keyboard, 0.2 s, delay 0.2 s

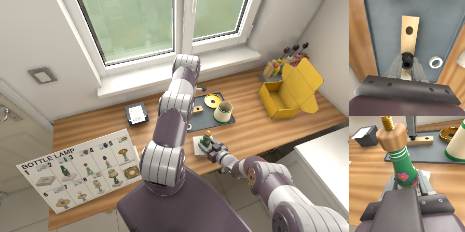R 164 826 384, -45 47 76, 86 0 51, 55. L 81 830 624, 0 100 1, 14 0 -99, 27. Base. Head 50 56. Camera 897, 0 83 56, 100 0 0

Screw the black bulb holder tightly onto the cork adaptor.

R> x12 L> d9 r31 s19 i1 q4 l6 x7
